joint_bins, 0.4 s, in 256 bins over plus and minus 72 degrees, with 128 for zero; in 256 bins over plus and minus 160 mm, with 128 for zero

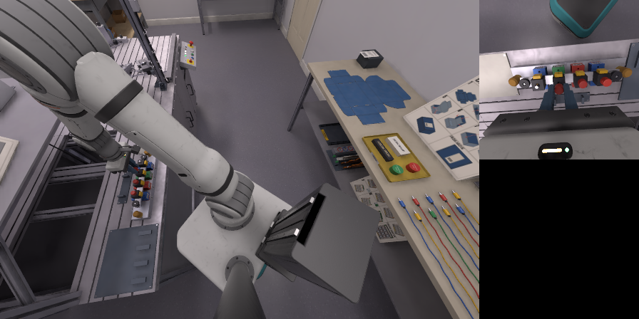R joints -14 27 119 0 33 -29, 499 109 118, 0 0 -100, -68 73 0, 17. Torso joints 517. Base. Camera -39 96 734, 28 -40 -87, -82 -57 0

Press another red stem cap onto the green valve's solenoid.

128 129 128 128 127 128 0 128 128 128 128
